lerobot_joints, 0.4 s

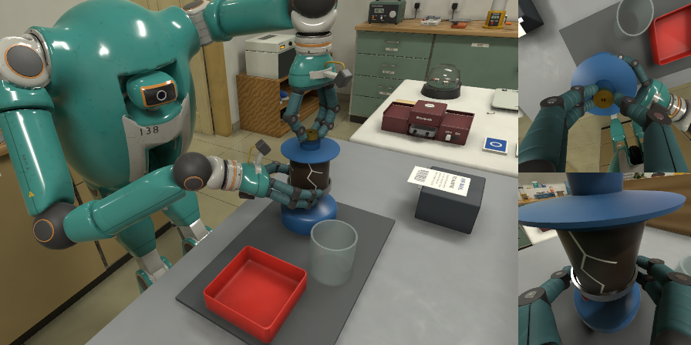R joints 41 21 -27 107 -136 46 -100, 539 58 102, 53 78 -33, 82 -57 -2, 82, tips 0 -52 146, 12 50 146, -12 45 146. L joints 108 41 -67 77 -85 99 -47, 545 65 221, 0 0 -100, -29 -96 0, 20, tips 0 20 145, 12 -17 146, -12 -19 147. Torso joints 448. Base. Camera 867 -438 500, -58 63 -53, 76 65 -5
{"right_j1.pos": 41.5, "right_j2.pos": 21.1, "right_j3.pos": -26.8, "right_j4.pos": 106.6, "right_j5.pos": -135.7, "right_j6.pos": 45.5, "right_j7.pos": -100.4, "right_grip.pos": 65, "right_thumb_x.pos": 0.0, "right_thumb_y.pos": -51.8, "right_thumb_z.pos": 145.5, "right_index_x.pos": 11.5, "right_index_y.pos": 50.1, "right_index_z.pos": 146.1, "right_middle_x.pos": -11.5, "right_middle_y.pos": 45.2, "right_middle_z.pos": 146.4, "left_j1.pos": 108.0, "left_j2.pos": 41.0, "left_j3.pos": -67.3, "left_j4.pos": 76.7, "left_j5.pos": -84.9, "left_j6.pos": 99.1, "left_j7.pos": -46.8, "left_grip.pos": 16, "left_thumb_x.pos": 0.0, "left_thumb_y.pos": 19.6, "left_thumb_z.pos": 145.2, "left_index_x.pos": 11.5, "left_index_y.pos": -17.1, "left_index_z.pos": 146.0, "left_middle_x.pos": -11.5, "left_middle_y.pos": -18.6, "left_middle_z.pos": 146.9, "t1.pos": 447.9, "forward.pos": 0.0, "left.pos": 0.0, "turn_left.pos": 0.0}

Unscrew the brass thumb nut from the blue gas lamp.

{"right_j1.pos": 41.5, "right_j2.pos": 21.1, "right_j3.pos": -26.9, "right_j4.pos": 106.7, "right_j5.pos": -136.1, "right_j6.pos": 45.6, "right_j7.pos": -100.5, "right_grip.pos": 54, "right_thumb_x.pos": 0.0, "right_thumb_y.pos": -36.1, "right_thumb_z.pos": 145.1, "right_index_x.pos": 11.5, "right_index_y.pos": 34.4, "right_index_z.pos": 145.7, "right_middle_x.pos": -11.5, "right_middle_y.pos": 35.8, "right_middle_z.pos": 145.9, "left_j1.pos": 108.9, "left_j2.pos": 41.1, "left_j3.pos": -68.6, "left_j4.pos": 76.4, "left_j5.pos": -84.0, "left_j6.pos": 98.5, "left_j7.pos": 4.1, "left_grip.pos": 4, "left_thumb_x.pos": 0.0, "left_thumb_y.pos": 4.1, "left_thumb_z.pos": 139.7, "left_index_x.pos": 11.5, "left_index_y.pos": -6.0, "left_index_z.pos": 142.5, "left_middle_x.pos": -11.5, "left_middle_y.pos": -3.5, "left_middle_z.pos": 141.8, "t1.pos": 448.0, "forward.pos": 0.0, "left.pos": 0.1, "turn_left.pos": 0.0}
